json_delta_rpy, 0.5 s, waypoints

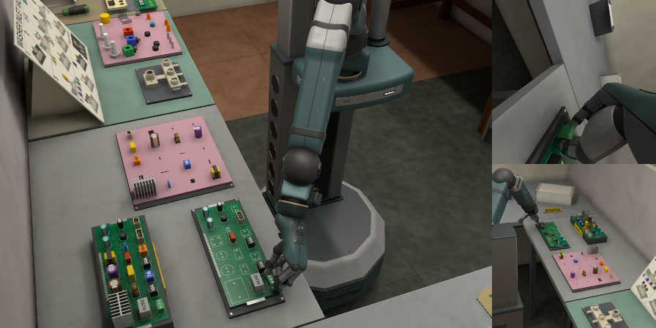R 598 -415 30, -2 -53 -84, 100 -1 -2, 7, tips 13 31 123, 16 62 125, 7 44 63. Base. Camera 1174 -665 909, -70 24 -67, 33 95 0

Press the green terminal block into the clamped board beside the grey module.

{"arm": {"position": {"x": -0.2, "y": 0.0, "z": 2.7}, "rotation": {"roll": 0.6, "pitch": 0.4, "yaw": 0.0}, "grip": 0.00, "thumb": {"thumb_x": 5.4, "thumb_y": 27.6, "thumb_z": -10.9}, "index": {"index_x": 4.8, "index_y": -29.0, "index_z": -13.0}, "middle": {"middle_x": 0.0, "middle_y": 1.0, "middle_z": 0.0}}}
